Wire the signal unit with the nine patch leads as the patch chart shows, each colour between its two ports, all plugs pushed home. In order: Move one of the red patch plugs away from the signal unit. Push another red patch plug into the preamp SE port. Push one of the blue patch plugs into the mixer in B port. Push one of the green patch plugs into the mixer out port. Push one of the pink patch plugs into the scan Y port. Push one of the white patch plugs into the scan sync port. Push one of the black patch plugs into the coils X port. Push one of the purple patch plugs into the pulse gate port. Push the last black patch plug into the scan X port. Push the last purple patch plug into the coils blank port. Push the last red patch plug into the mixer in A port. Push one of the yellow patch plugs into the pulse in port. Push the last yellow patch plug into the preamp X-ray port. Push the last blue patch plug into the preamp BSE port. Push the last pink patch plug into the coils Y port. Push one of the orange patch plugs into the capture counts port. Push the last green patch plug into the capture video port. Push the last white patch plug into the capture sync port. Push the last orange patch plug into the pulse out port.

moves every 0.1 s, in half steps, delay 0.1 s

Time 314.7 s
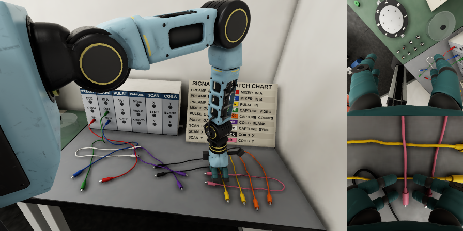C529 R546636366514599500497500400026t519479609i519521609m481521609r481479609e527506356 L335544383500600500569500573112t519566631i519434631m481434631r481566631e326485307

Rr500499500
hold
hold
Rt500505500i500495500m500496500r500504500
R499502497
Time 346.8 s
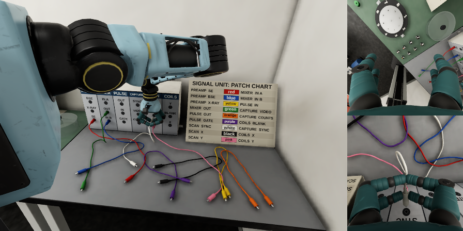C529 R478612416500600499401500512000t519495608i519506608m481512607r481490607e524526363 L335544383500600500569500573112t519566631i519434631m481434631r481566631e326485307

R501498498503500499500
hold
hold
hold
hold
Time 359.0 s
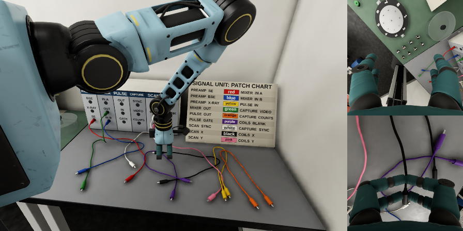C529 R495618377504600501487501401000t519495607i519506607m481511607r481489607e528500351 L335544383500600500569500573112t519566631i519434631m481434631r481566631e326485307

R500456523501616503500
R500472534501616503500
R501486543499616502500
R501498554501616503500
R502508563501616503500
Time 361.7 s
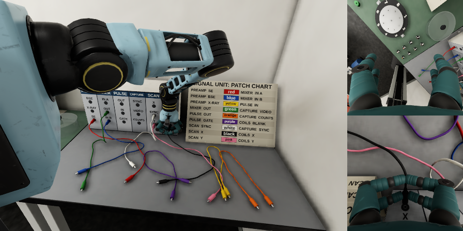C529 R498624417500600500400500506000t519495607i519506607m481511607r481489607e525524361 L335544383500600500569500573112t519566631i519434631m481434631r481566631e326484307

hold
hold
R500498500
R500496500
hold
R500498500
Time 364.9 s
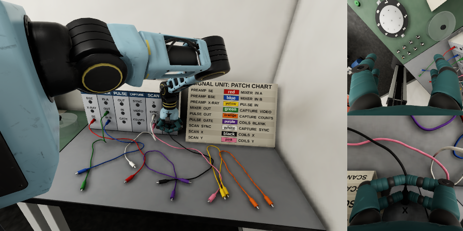C529 R498623421500600500400500506000t519495607i519506607m481511607r481489607e524527362 L335544383500600500569500573112t519566631i519434631m481434631r481566631e326485307

R498496493
hold
hold
hold
Rt500508493i500487488m500486488r500514488
R499496497t500501497i500495495m500493494r500507494
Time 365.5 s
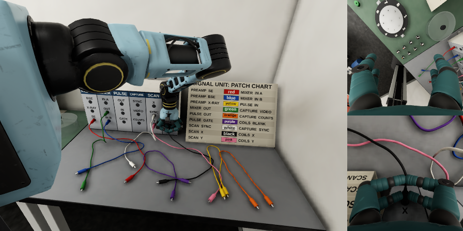C529 R498623421500600500400500507000t519495607i519506607m481511607r481489607e524526362 L335544383500600500568500573112t519566631i519434631m481434631r481566631e326484307

Rt500490501i500508501m500504500r500496500
Rt500488502i500515502m500510502r500490502
R499496497t500487502i500516503m500510502r500490502
R499492497t500491501i500511501r500492501
R499486497i500504500m500503500r500497500
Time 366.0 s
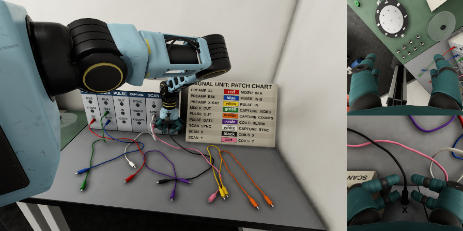C529 R498623421500600500400500506024t519480609i519521609m481520609r481479609e524526362 L335544383500600500569500573112t519566631i519434631m481434631r481566631e326484307

R500476494t500499500
R500466487
R500460477500496500500
R498464452500476500500
R499472434500450500500
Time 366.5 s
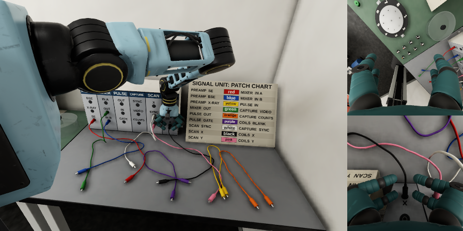C529 R498617418500600500400500503026t519479609i519521609m481521609r481478609e526520359 L335544383500600500569500573112t519566631i519434631m481434631r481566631e326484307

R500482430500420500500
R502490437500400500500e511464476
R503496446498388499500
R504500450497384501500
R504502448498382499500
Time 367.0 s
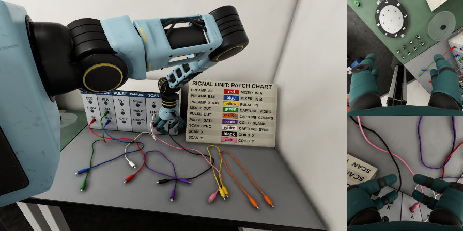C529 R498615406500600501415501447026t519479609i519521609m481521609r481478609e528512355 L335544383500600500569500573112t519566631i519434631m481434631r481566631e326485307

R505502446500382500500
R506502443500382500500
R507504441500382500500
R510506440498382499500
R510506438498382499500
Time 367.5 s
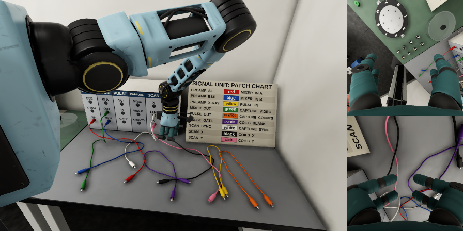C529 R500616396500600500483501401026t519479609i519521609m481521609r481478609e529506351 L335544383500600500569500573112t519566631i519434631m481434631r481566631e326485307

R512506438498384499500
R513508437500384500500e499478485
R513508437500384500500
R514510435500382500500
R515512435500382500500
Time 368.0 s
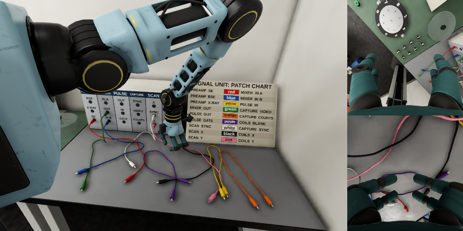C529 R502618383500600500561500421026t519479609i519521609m481521609r481478609e529500348 L335544383500600500569500573112t519566631i519434631m481434631r481566631e326485307

R517512438500384500500
R516512440498384499500
R518512440498384499500
R516514444498382499500
R518516447500382500500
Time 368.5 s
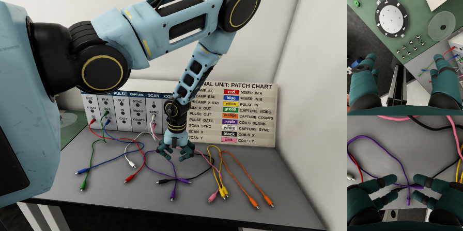C529 R506621370500600500600500501026t519479609i519521609m481521609r481478609e527495349 L335544383500600500569500573112t519566631i519434631m481434631r481566631e326485307

R516516451500382500500
R515516452500384500500
R513516458500384500500
R513518464498386499500
R510518472498396499500
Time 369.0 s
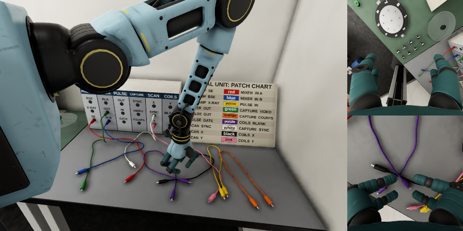C529 R509624362500600501572500569026t519479609i519521609m481521609r481478609e526495351 L335544383500600500569500573112t519566631i519434631m481434631r481566631e326485307

R508518477498414499500
R504516484500440500500
R503512491500464500500
hold
R500502496500494500500
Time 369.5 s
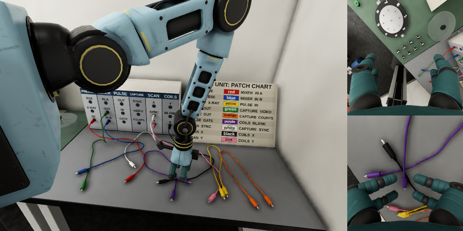C529 R511628359500600500529500596026t519479609i519521609m481521609r481478609e525498354 L335544383500600500569500573112t519566631i519434631m481434631r481566631e326485307

hold
hold
hold
Rm500496503r500504503
hold
Rm500495503r500505503
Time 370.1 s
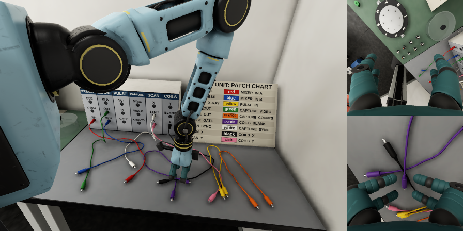C529 R510628359500600500528500596026t519479609i519521609m481519611r481481611e525498354 L335544383500600500569500573112t519566631i519434631m481434631r481566631e326485307

Rm500495503r500505503
Rm500495502r500505502
Rm500495502r500505502
Rm500495502r500505502
Rm500495502r500505502
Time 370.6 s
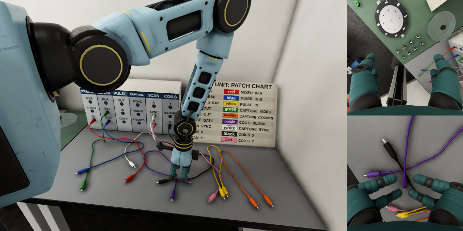C529 R510628359500600500528500596026t519479609i519521609m481512614r481488614e525498354 L335544383500600500569500573112t519566631i519434631m481434631r481566631e326485307

Rm500495502r500505502
Rm500495502r500505502
Rm500495501r500505501
Rm500495501r500505501
Rm500495501r500505501
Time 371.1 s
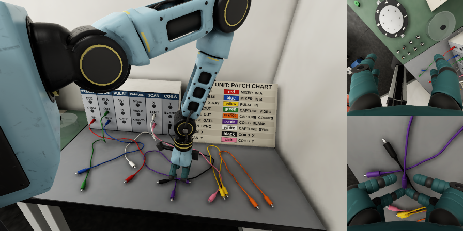C529 R510628359500600500528500596026t519479609i519521609m481506618r481493618e525498354 L335544383500600500569500573112t519566631i519434631m481434631r481566631e326485307

Rm500494501r500506501
R499500497m500494501r500506501
R495504496m500494501r500506501
R495506496m500494501r500506501
R495508496m500494501r500506501
R497508497m500494501r500506501
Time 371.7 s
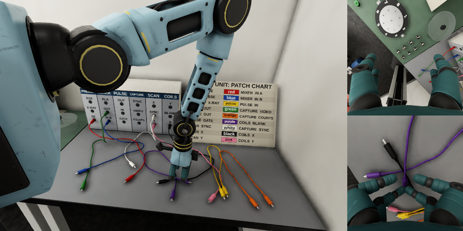C529 R510629359500600500528500596026t519479609i519521609m481506624r481494624e525499354 L335544383500600500569500573112t519566631i519434631m481434631r481566631e326485307

R497508497m500495501r500505501
R497508497m500497501r500503501
R499508497m500498502r500502502
R499510497
R499498497m500497501r500503501
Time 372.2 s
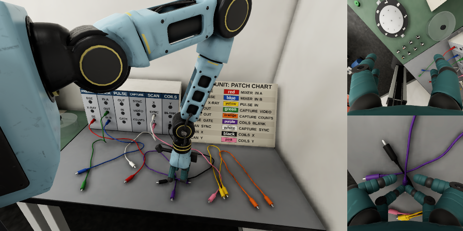C529 R509630358500600500528500596026t519479609i519521609m481506628r481493629e526500354 L335544383500600500569500573112t519566631i519434631m481434631r481566631e326485307

Rm500495501r500505501
Rm500494500r500506500
Rm500493499r500505499
Rm500492497r500506497
Rm500491495r500506496
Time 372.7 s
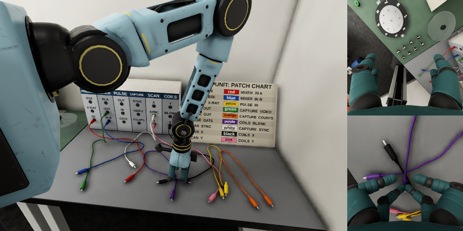C529 R509629358500600500528500596026t519479609i519521609m481506631r481494631e526500354 L335545383500600500569500573112t519566631i519434631m481434631r481566631e326485307

R500504500m500493496r500505497
R500502500m500495496r500506496
R500502500501502503500r500507495
Rm500496497r500509495
R501500496m500498498r500506497
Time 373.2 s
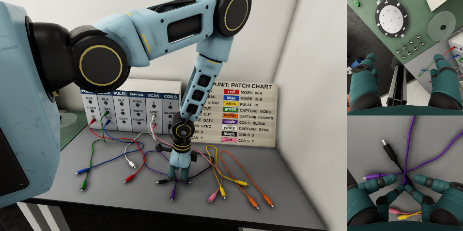C529 R510629359500600500528500596026t519479609i519521609m481506629r481493629e526500354 L335544383500600500569500573112t519566631i519434631m481434631r481566631e326485307

R509500493m500498499r500504499
R520500486500502500500m500498500r500503500
R531502480500508500500m500498500r500502500
R536502473500516500500
R532502476500526500500m500496499r500504499
